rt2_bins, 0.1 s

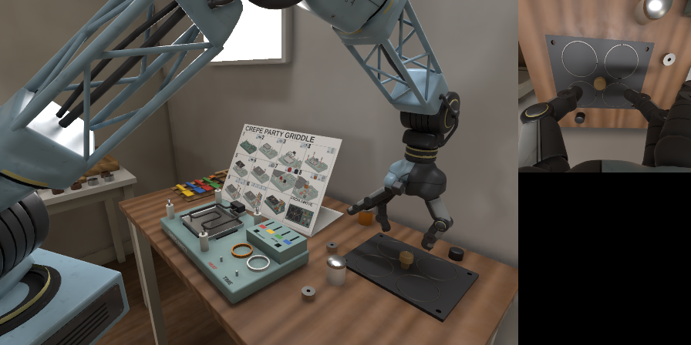R 582 -551 108, 1 3 -100, 47 88 3, 73, tips 0 -51 176, 30 125 157, 0 45 178, -30 120 161. Base. Camera -105 -478 484, 87 36 -34, 38 -93 -3

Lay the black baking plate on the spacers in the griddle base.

0 129 126 123 128 129 127 141 128 127 128 128 128 127 128 134 129 128 129 127 128 128 128
